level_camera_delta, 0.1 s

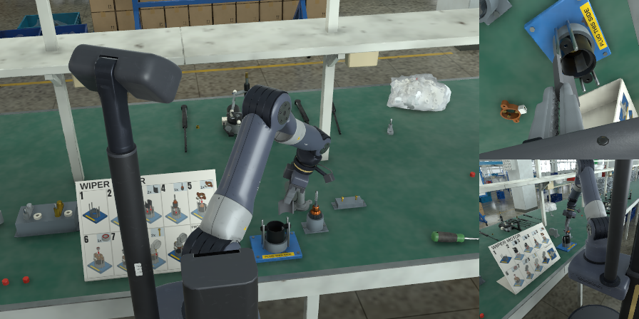R 127 1021 1418, -32 94 7, -14 2 -99, 5. Base. Camera 1200, -1 53 85, 100 2 0

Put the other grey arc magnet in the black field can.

R503502495499499503495 B500500500
